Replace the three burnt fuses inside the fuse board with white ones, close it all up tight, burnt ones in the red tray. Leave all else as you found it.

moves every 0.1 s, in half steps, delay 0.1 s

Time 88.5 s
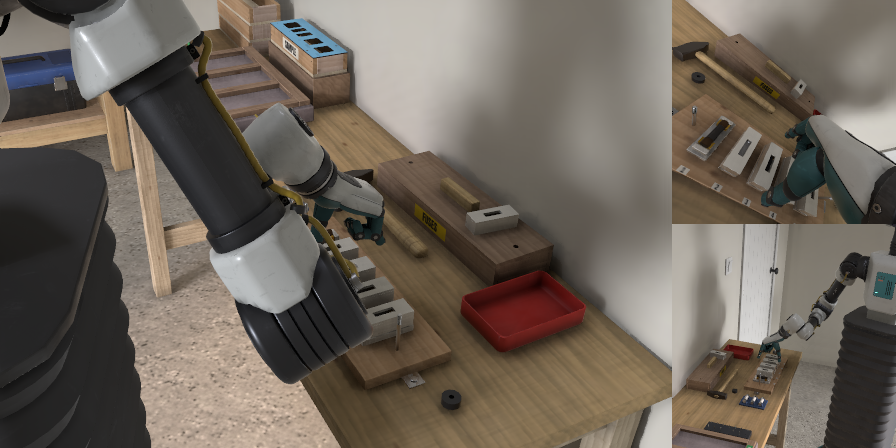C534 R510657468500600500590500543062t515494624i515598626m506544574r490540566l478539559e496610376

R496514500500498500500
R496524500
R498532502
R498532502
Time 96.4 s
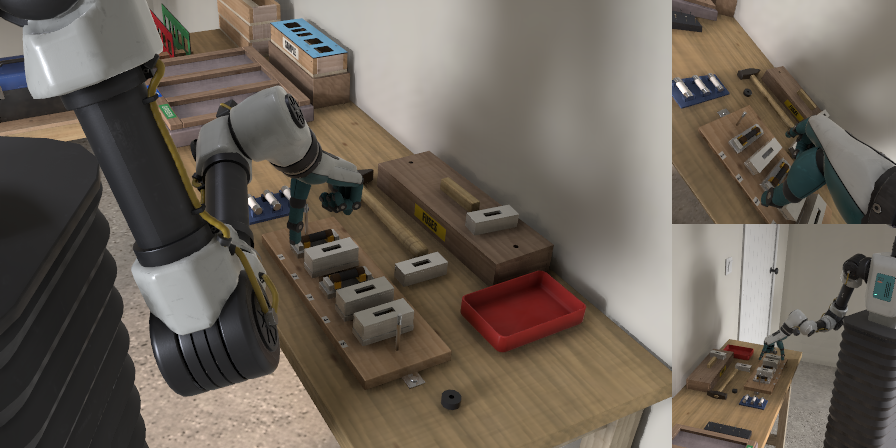C534 R503651472500600500573500568062t515494624i515600626m506543574r490540566l479539559e473617376

B526514429
B525514433
R498498502 B521512442
B517509453
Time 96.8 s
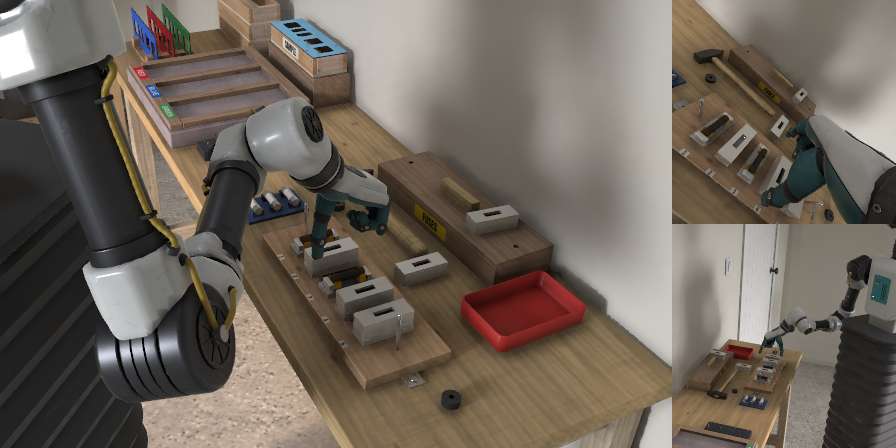C534 R512651462500600500586500552062t515494624i515600626m506543574r490540566l479539559e463617374

B512507467
B507504480
hold
hold
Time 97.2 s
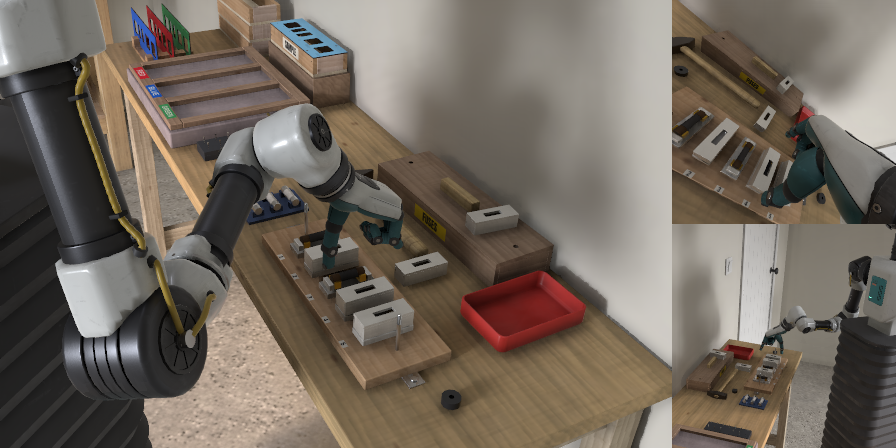C534 R515652457500600500590500544062t515494624i515600626m506543574r490540566l479539559e460617373

hold
hold
hold
hold
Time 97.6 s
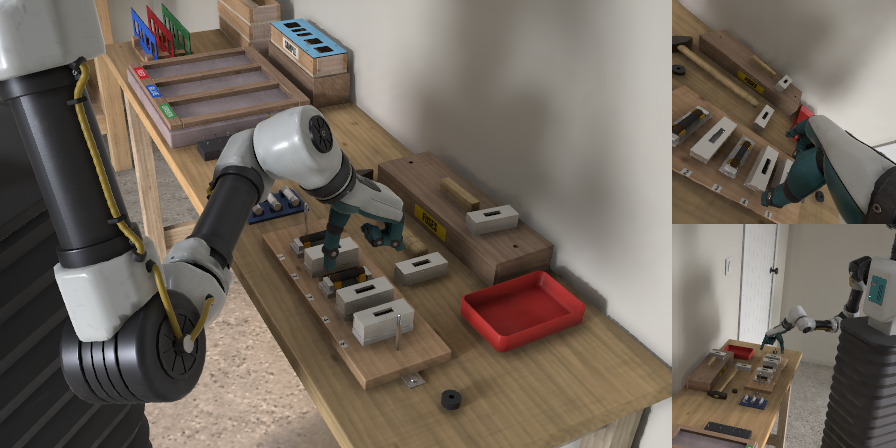C534 R515651456500600500590500544062t515494624i515600626m506543574r490540566l479539559e459617373

hold
hold
hold
R500508498
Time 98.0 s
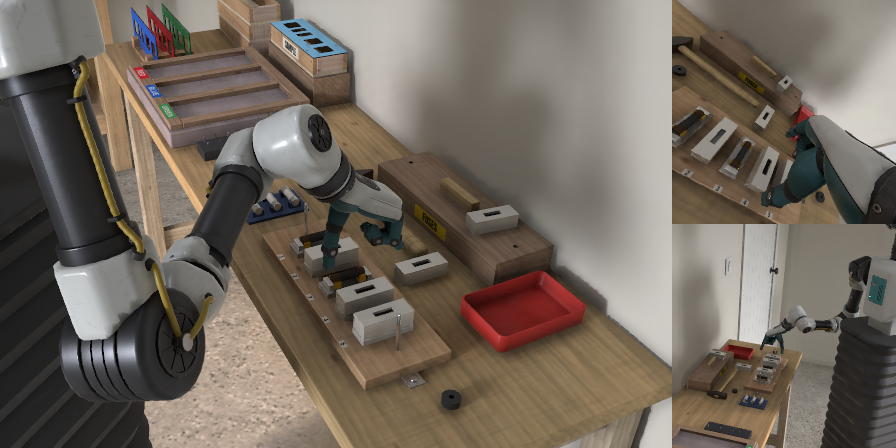C534 R515652457500600500590500544062t515494624i515600626m506543574r490540566l479539559e459617374

R502518494
R502522492
R502520494500502500500
R502512498
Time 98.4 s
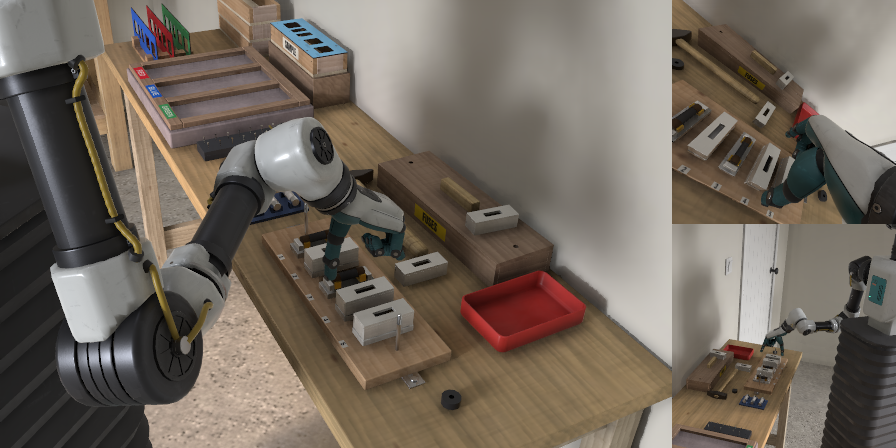C534 R515656455500600500590500543062t515494624i515600626m506543574r490540566l479539559e459617372

R500504500
hold
hold
R496504504
R496514504
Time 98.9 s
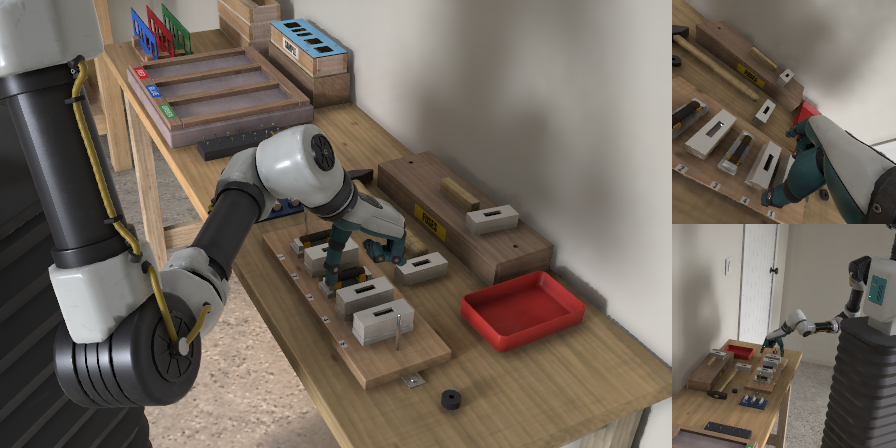C534 R516657455500600500590500543062t515494624i515600626m506543574r490540566l479539559e458617372

R496524506500498500500
R496532506
R496534504
R498530502
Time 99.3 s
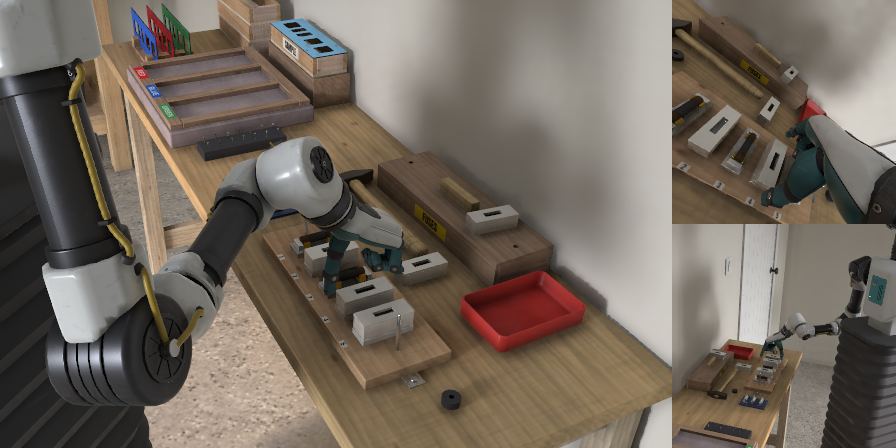C534 R515663455500600500590500544062t515494624i515600626m506543574r490540566l479539559e455618373

R498520502
R500510502
hold
hold
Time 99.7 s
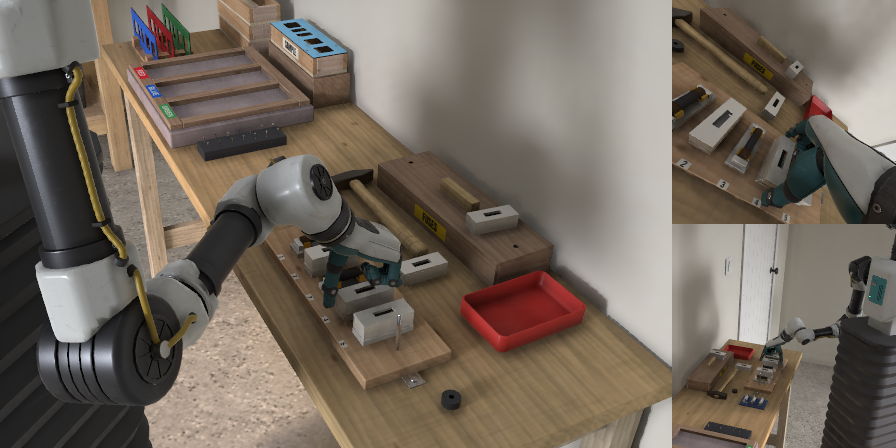C534 R515667455500600500590500544062t515494624i515600626m506543574r490540566l479539559e454618374

R498498502
hold
Rt499507501i500497500
Ri500491500
Rt500506500i500491499
Rt500504500i500498500
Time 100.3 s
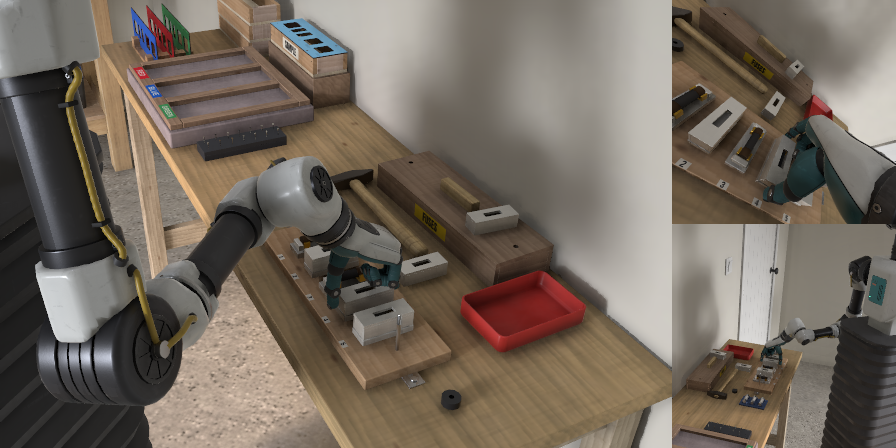C534 R515667455500600500590500544051t515501625i515592625m506543574r490540566l479539559e454618374

Rt500503500i500503500
Rt501509501i501489501m500500499r500500499l500500499
Rt501527499i502470498m500500497r500500497l500500498
Rt503546491i504452490l500500497
Rt504554486i506446485m500500497r500500497
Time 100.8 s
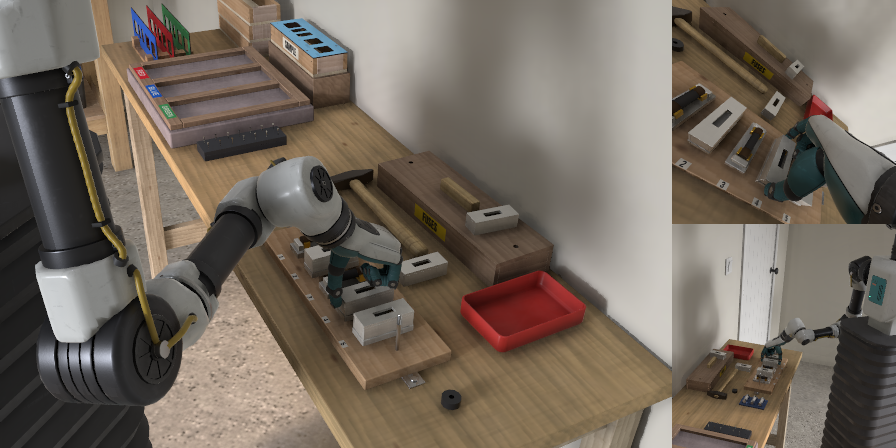C534 R515667456500600500590500544046t515505625i515589626m506543572r490540564l479539557e454618374

Rt503549489i505451488m500500497r500500497l501501498
R498494500t503543491i507455490m500500497l501501498
R500486500t502536494i506461494m500500497r500500497l501501498
R502476502t501527497i504469497m500500497l500500498
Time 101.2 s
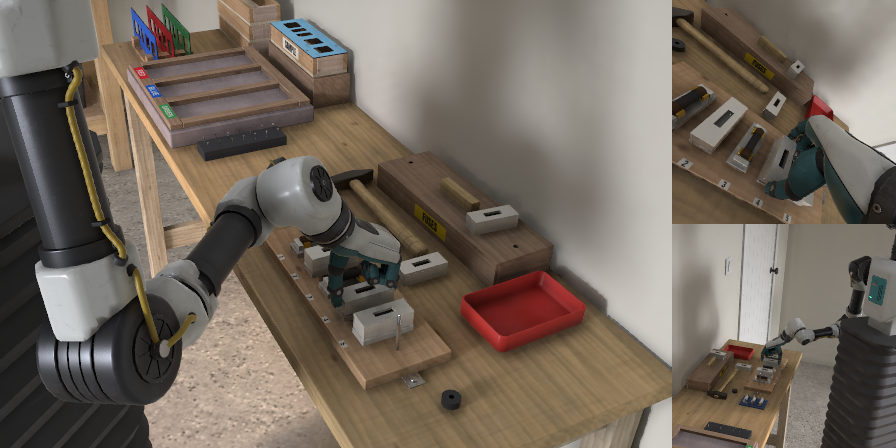C534 R515667455500600500590500544046t515506625i515590625m506543568r490540561l479540555e455618374

R506464506t501521499i501476499m500500497r500501497l500500498
R517458511t501516499i502481499m500500497l500500498
R539464522t501513500i502484500r500501498l500501498
R562476533t501516500i501483500m500501498r500501498
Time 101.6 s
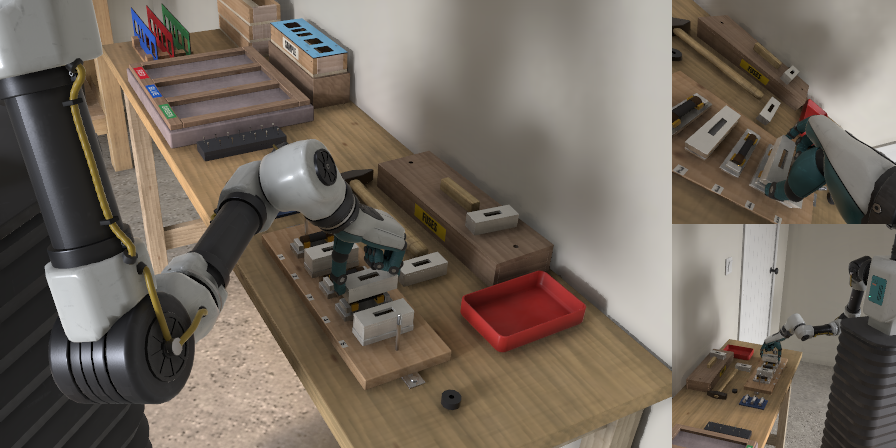C534 R519659457500600500590500544048t515504625i515589625m506543564r490541558l479541552e461617375

R578490540t501515500i501485500l500501499
R582502542t501516500m500501499r500501499
R576516540t501518500i501483500r500501499
R566528535
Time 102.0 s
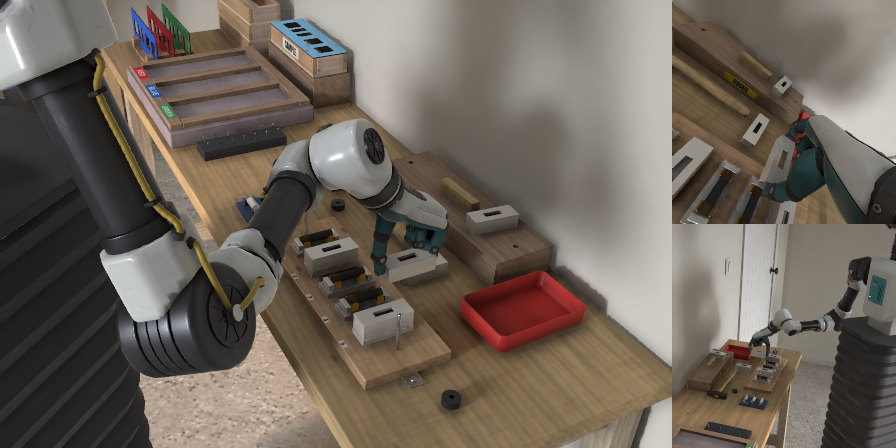C534 R535659465500600500590500544048t515504625i516589626m506545563r490542556l478542551e473616385

R545542524
R525550515t501520499i500480499
R508548506t502523499i501477499
R500540500i501476499
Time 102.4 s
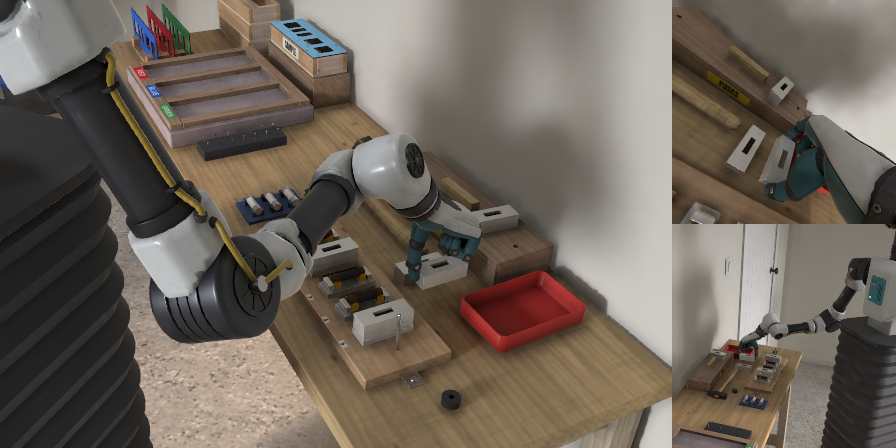C534 R544670469499600500590501544048t515504625i515589625m506545563r490543556l478542551e474617393

R498524500i502477499
R498512500t501522499
hold
hold
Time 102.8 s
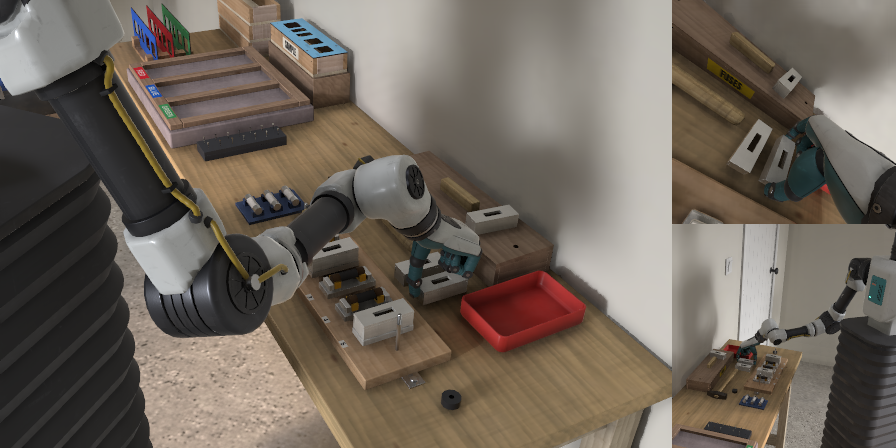C534 R544674469500600500590500544048t515504625i515589626m506545563r490543556l478542551e473617394

hold
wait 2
R498496498
hold
hold
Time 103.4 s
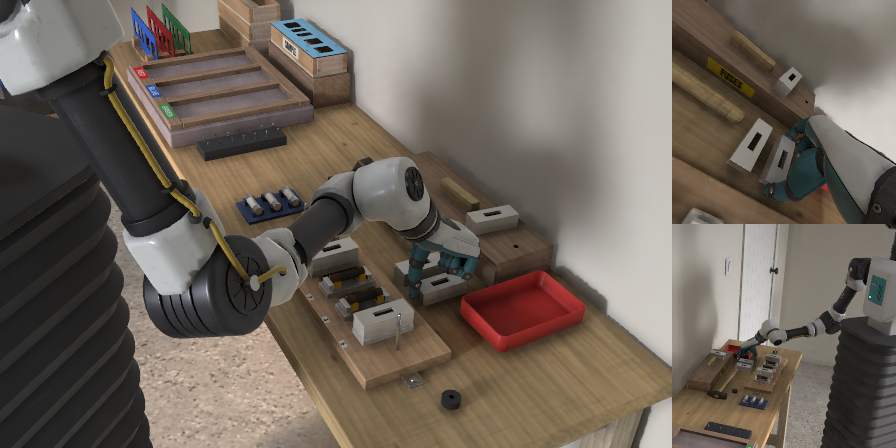C534 R544674469500600500590500544048t515504625i515589626m506545563r490543556l478542551e473617394

hold
Rt500511500i500488500
Rt499500500i500499500
Rt500498500i500502500
Rt500496500i500504500
Rt500493500i500508500m500499503r500499502l500499501
Rt500493500i500508500m500500506r500497503l500499504
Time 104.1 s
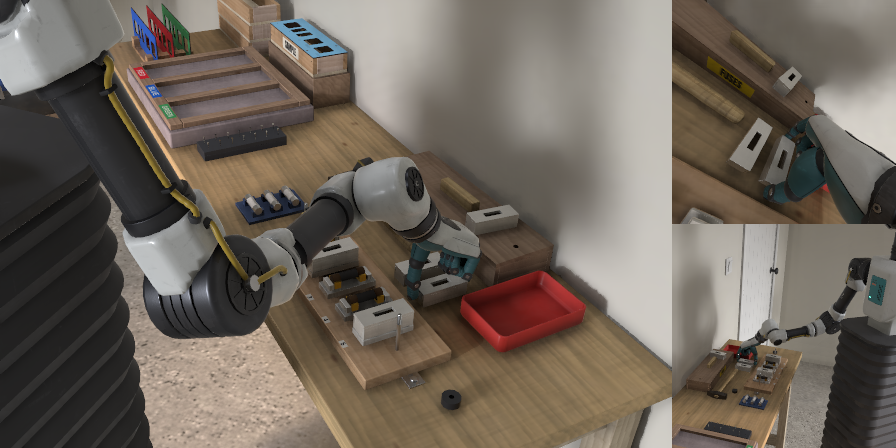C534 R544674469500600500590500544056t515499625i515595626m506544564r490542556l478541551e473617394

Rt500496500i500504500m500500506r500498506l500499503
Rm500500506r500499504l501499505
R498492500m500499505l500500503
R496480500m500499504r500500502l500500503
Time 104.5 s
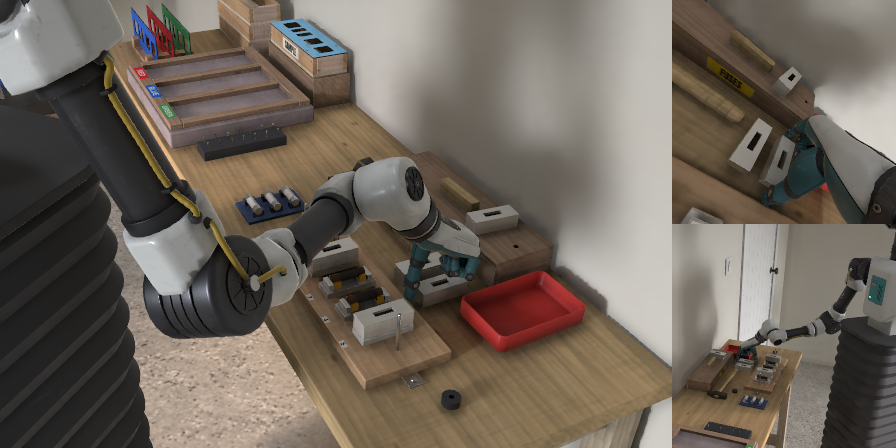C534 R544674469500600500590500544061t515495625i515599626m506544572r490540562l478540557e473617394

R496466500r500500502
R496450498500496500500r500500502
R492446496500488500500r500500502l501500501
R486452493500478500500r500500502
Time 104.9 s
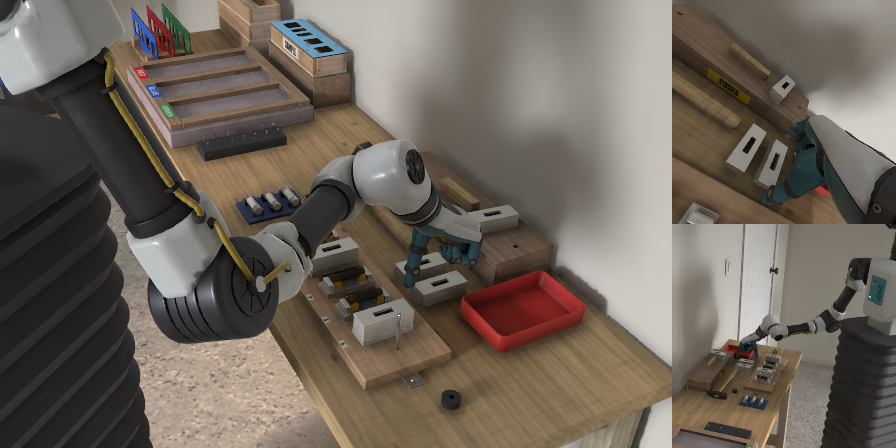C534 R543665468500600500588500547061t515495625i515599626m506543574r490540564l478540558e476615390

R480462491500472500500r500500502
R476472491500466500500l500499501
R474482491500462500500
R475488489500462498500
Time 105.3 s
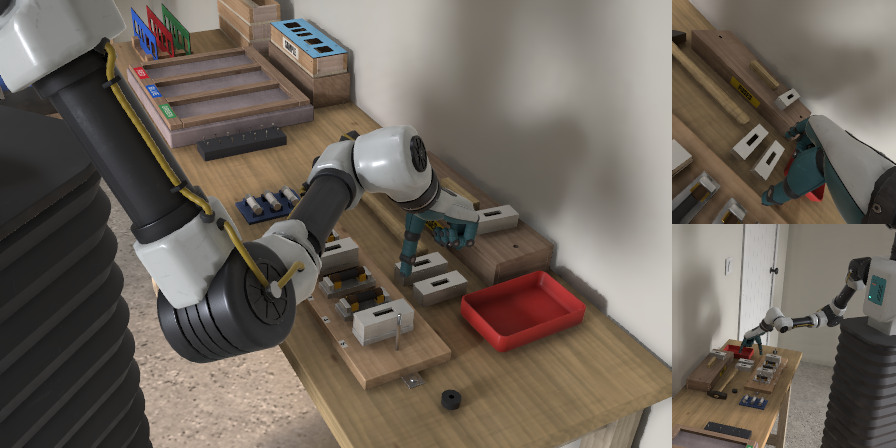C534 R538659466501600500572499570061t515495625i515599626m506543574r490540566l479539560e480611380

R475492489502462498500
R475494489502462500500
R473496489502462502500
R473496489502464500500
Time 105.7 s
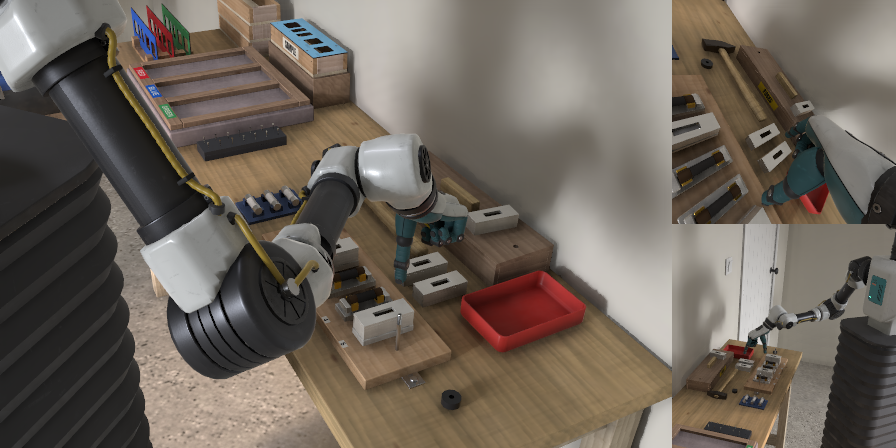C534 R533659463501600502550498587061t515495625i515599626m506543574r490540566l479539560e485604370

R475498489500462500500
R476498491500462500500
R476496491502462500500
R475496489502462500500
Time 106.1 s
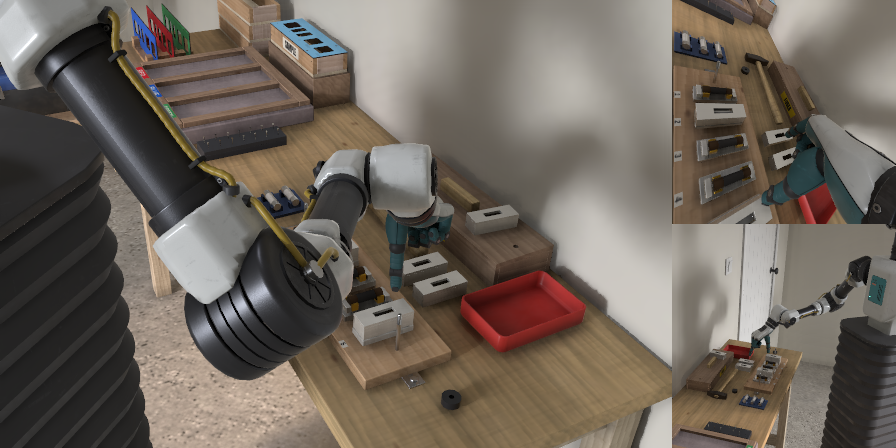C534 R528658461501600503524497597061t515495625i515599626m506543574r490540566l479539560e490596365

R475498489500464502500
R473498489500464502500
R476496491502462500500
R475496489502462500500
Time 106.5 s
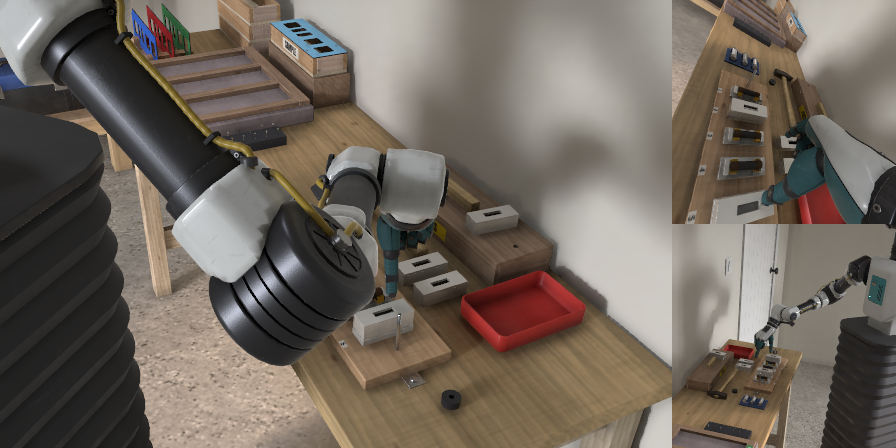C534 R523658459500600504496496600061t515495625i515599626m506543574r490540566l479539560e496588362

R476496491500462502500
R474496491500462502500
R476496491502464500500
R475496489502464500500
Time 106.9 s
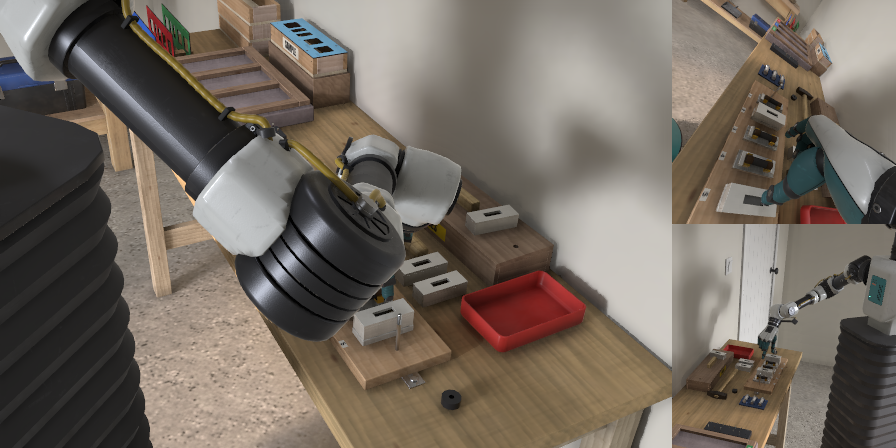C534 R518658457499600505472495596061t515495625i515599626m506543574r490540566l479539560e500583362

R480496491500470502500
R486496495500478502500
R492498498500488500500
hold
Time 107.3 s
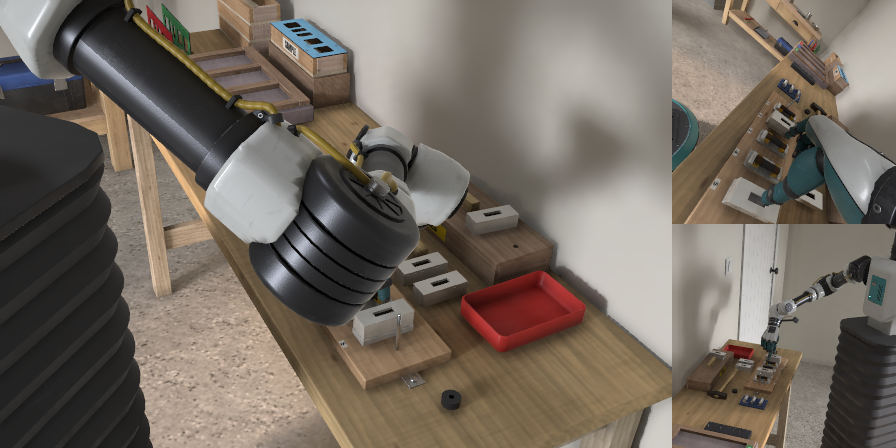C534 R515658455498600505456494590061t515495625i515599626m506543574r490540566l479539560e502581363

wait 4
R498498502
hold
hold
Rt500504500i500495500
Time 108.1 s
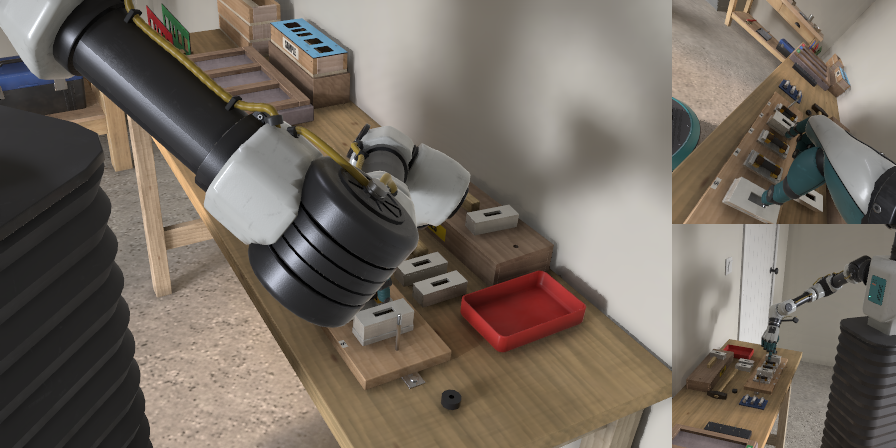C534 R515658455498600505457494590059t515496625i515597626m506543574r490540566l479539560e502582363

Rt500511500i500489500
Ri500490500
Rt500509499i500490499
Rt500509500i500490500
Rt500510500i500489500
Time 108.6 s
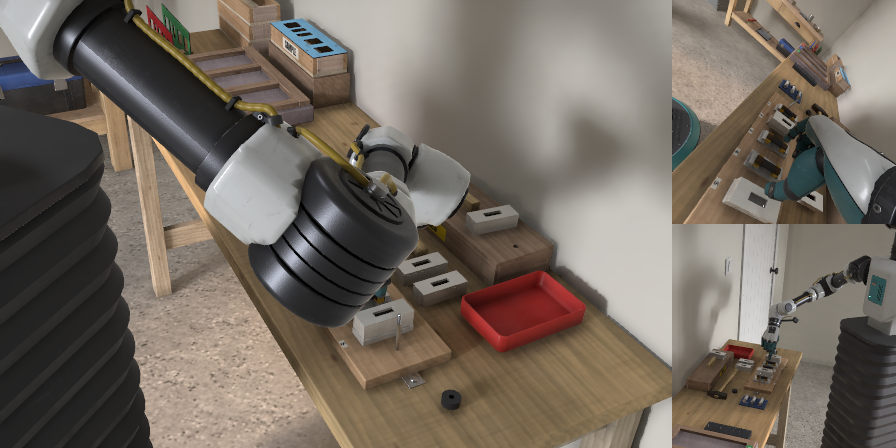C534 R515658455498600505457494590041t515508624i515584625m506543574r490540566l479539560e502582363

Rt500511500i500488500
Rt500509500i500488500
Rt500509500i500494500
Rt500509500i500494500
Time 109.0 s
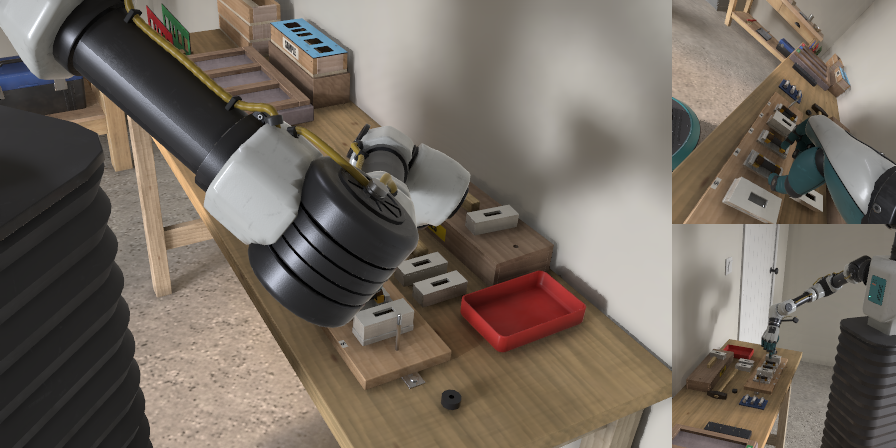C534 R515658455498600505457494590020t515521625i515569626m506543574r490540566l479539560e502582363

Rt501505499i501491498
R498498502t502523493i504473491m500500498r500501498l500500498
Rt500507498i500494498m500501500r499500500l501500500
Rt501518494i502487495m500500498r500500498l500500498
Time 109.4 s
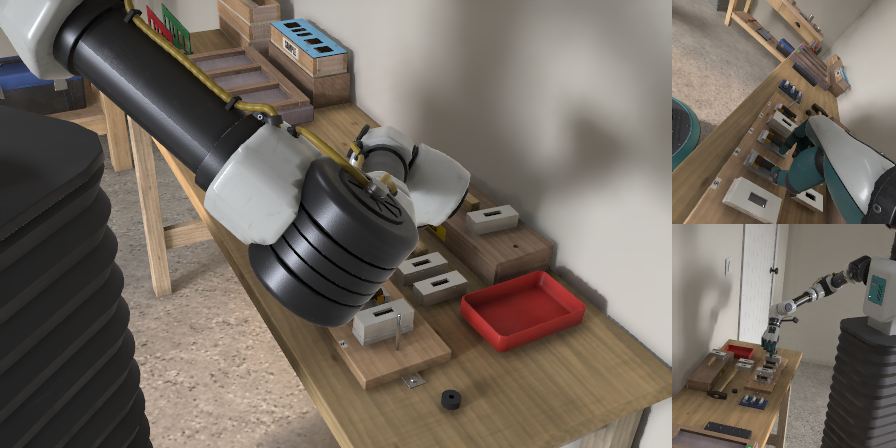C534 R515658455498600505457494590000t516536622i518551621m506543573r490540565l478539559e502582363

Rt499490503i497515505m500500502r500500501l500500501
R498506502i498513504
R500514502
R500526500498498500500t500496501
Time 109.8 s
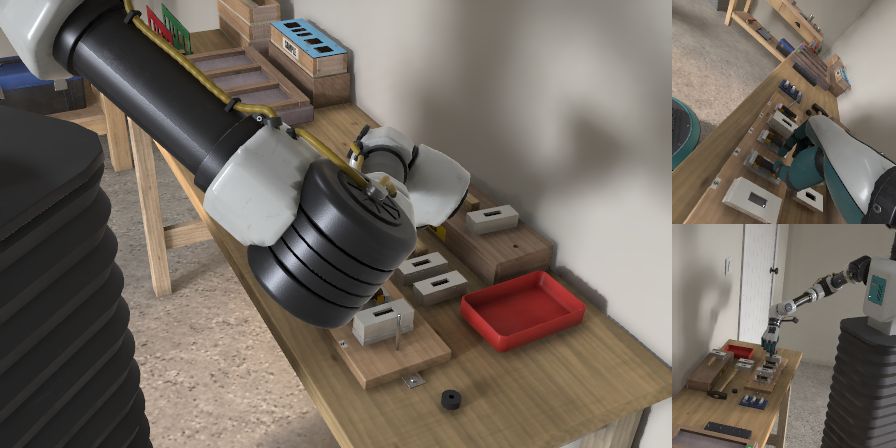C534 R515660455498600505457495590010t515529624i515564625m507543575r490540566l478539559e500584364

R498532502
R496534502
R498530502
R498520500
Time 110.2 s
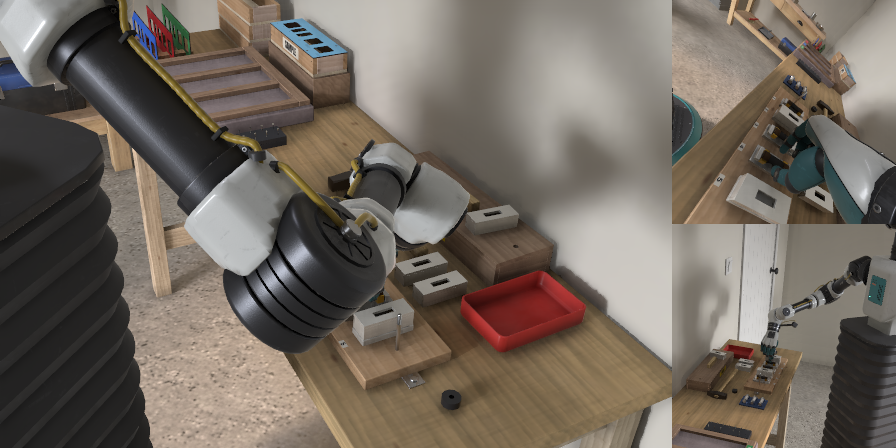C534 R515667455497600504456495590011t515528624i515565625m507543575r490540566l478539560e495593366

R498510500
hold
hold
hold
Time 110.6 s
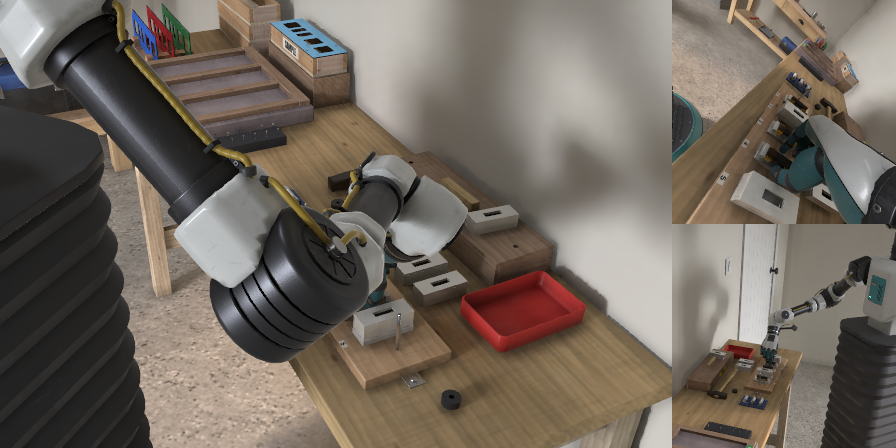C534 R515669455498600504456495590011t515528624i515565625m507543575r490540566l478539560e494594367

R500498502500498500500t500505500i500496500
hold
R498496502i501495500
R498496502500502500500t500504500i501495500
